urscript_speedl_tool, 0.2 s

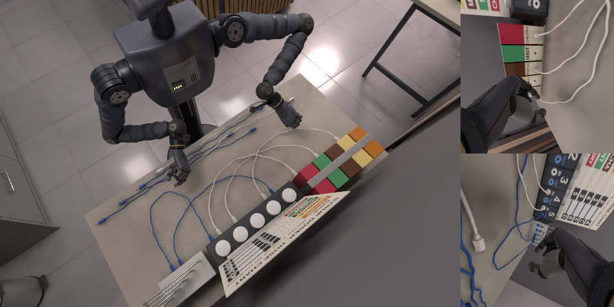R -256 967 278, -56 44 -70, 79 5 -61, 12, tips 15 28 124, 15 67 125, 6 43 74, -10 40 66, -22 40 59. L 279 965 560, 67 70 25, -32 -4 95, 13, tips 15 -27 125, 15 -67 125, 6 -44 74, -10 -40 66, -22 -40 59. Base. Camera 1937, -2 92 38, 100 2 0

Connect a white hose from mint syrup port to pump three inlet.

speedl(in_tool([0.077, -0.054, -0.049, 0.28, 0.28, 0.16]), a=5) # right
rq_move(222) # right
set_thumb([0.000, 0.000, 0.000]) # right
set_index([0.000, 0.000, 0.000]) # right
set_middle([0.000, 0.000, 0.000]) # right
set_ring([0.000, 0.000, 0.000]) # right
set_little([0.000, 0.000, 0.000]) # right
speedl(in_tool([-0.066, 0.176, 0.142, -0.34, -0.16, -0.30]), a=5) # left
rq_move(220) # left
set_thumb([0.000, 0.000, 0.000]) # left
set_index([0.000, 0.000, 0.000]) # left
set_middle([0.000, 0.000, 0.000]) # left
set_ring([0.000, 0.000, 0.000]) # left
set_little([0.000, 0.000, 0.000]) # left
set_base([0.000, 0.000, 0.00])
